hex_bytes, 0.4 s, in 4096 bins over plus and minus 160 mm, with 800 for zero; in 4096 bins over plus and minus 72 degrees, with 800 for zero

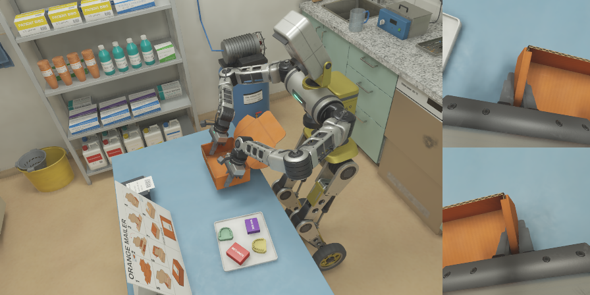R -175 1103 1226, -44 88 -14, -31 0 95, 9. L -107 1103 1016, -45 88 -14, -31 -1 95, 9. Base. Camera 1165, -8 66 75, 99 11 0

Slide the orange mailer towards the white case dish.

7578079AD800800800EEA75C7FD9A680B8087FBF14800800800
